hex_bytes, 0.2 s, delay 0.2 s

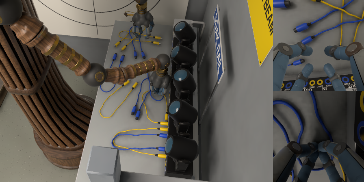R 162 1372 947, 1 100 -1, 49 -1 -87, 8, tips 0 -13 180, 12 -1 180, -1 14 180, -11 0 180. L 67 1233 1308, 9 100 -3, -48 7 88, 43, tips 0 32 179, 31 0 178, 0 -31 178, -31 0 179. Base. Camera 1391, 1 82 57, 100 -2 0

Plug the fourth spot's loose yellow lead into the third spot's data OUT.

800800800800800800FFF80081A8048278007F47FF82C8078218037F6800800800800800800C75800800800800800800800800800800800800800800800
